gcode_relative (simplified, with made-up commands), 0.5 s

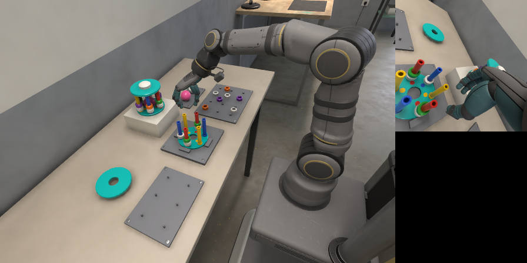R 477 -47 122, 0 0 -100, 85 52 0, 35, tips 12 15 104, 18 63 105, 3 63 105. Base. Camera 163 454 545, 36 -63 -68, -90 -44 -7

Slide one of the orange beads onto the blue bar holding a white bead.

G91 G1 X-0.1 Y-97.9 Z-43.9 A0.0 B0.0 C0.0 S35.2
